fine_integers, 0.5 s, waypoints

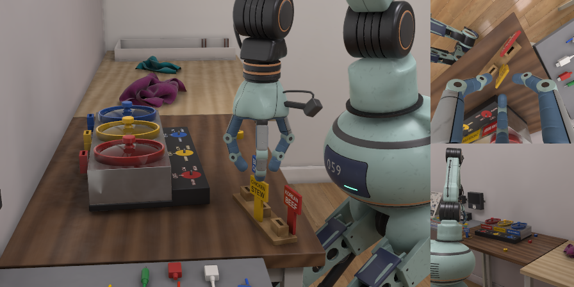R 358 176 110, 0 0 -100, 100 5 0, 42, tips 0 -29 147, 25 14 146, -25 15 146. Base. Camera 833 955 456, -43 -85 -32, -89 45 0
35820,17587,10988,21666,22716,-34,4179,0,-2891,14691,2481,1427,14619,-2509,1483,14610,0,0,0

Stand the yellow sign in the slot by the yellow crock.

35872,17603,8151,21675,22712,-30,2400,0,-1696,14647,1606,909,14679,-1856,1086,14687,-6,0,-1
